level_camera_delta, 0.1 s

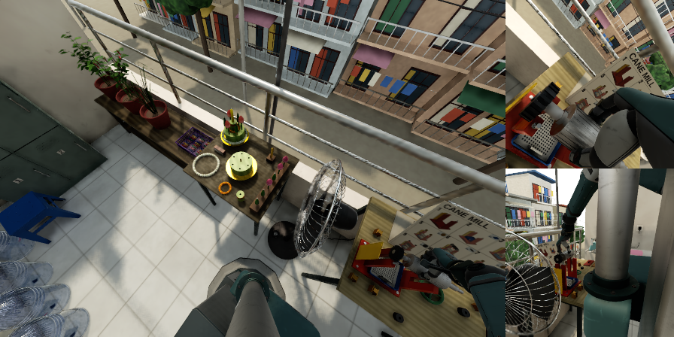R 581 675 -14, -2 95 -31, 67 25 70, 45, tips 15 18 124, 20 76 125, 4 79 125. Base. Head 125 61. Camera 895, 0 87 49, 100 0 0

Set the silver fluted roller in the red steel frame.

R499507501500500500485t502538487i500473492m500485496 B500500500 E500500
